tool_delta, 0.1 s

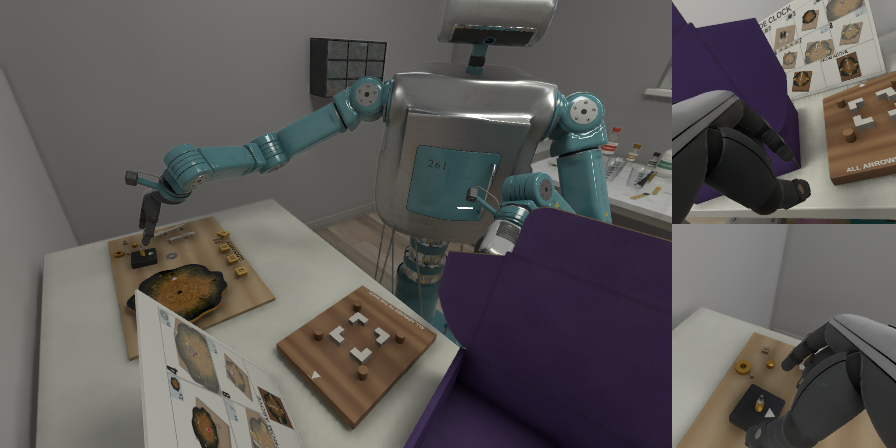R -417 396 616, -37 89 -28, -54 4 84, 44, tips 15 6 125, 15 87 125, 6 43 74. L 258 377 442, -35 92 -15, 38 28 88, 13, tips 15 -27 124, 15 -66 125, 6 -44 74. Base. Camera 1288, 2 50 87, 100 -5 0

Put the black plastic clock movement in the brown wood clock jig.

R507505504494499503501t500500500i500500500m500500500 L505497503502495501501t500500501i499500500m500500500 B500500500
